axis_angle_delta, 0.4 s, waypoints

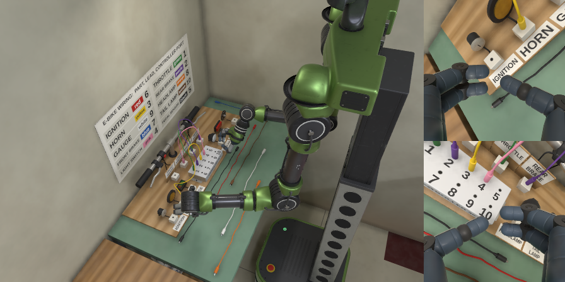R 518 -83 116, 68 4 -74, 50 -76 42, 13, tips 0 -15 130, 12 15 130, -12 15 131. L 514 333 105, 64 -8 -77, -65 -60 -47, 13, tips 0 15 130, 12 -14 131, -12 -14 131. Base. Camera -37 996 1390, 34 -61 -72, -90 -43 -7

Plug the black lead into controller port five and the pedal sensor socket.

right position: -2.2 -6.5 -3.0; rotation: -0.66 0.47 0.59 28.7; gripper: 1.3; thumb: 0.0 0.0 0.0; index: 0.0 0.0 0.0; middle: 0.0 0.0 0.0
left position: -0.4 4.5 -2.8; rotation: 0.67 0.48 -0.57 25.4; gripper: 1.3; thumb: 0.0 0.0 0.0; index: 0.0 0.0 0.0; middle: 0.0 0.0 0.0
base: 0.0 0.0 0.0
